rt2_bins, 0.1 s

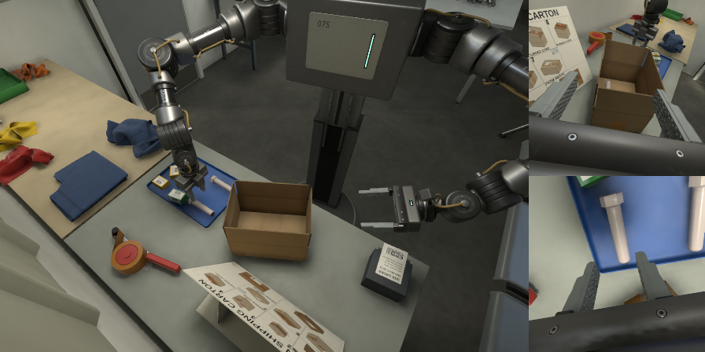R 524 -367 124, 4 -1 -100, -98 17 -4, 45. L 501 191 321, 25 -93 -26, -97 -26 0, 90. Base. Camera 945 132 941, -56 -29 -78, -41 91 -4

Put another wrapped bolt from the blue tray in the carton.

0 128 126 126 128 129 128 152 128 128 128 128 128 128 47 128 128 128
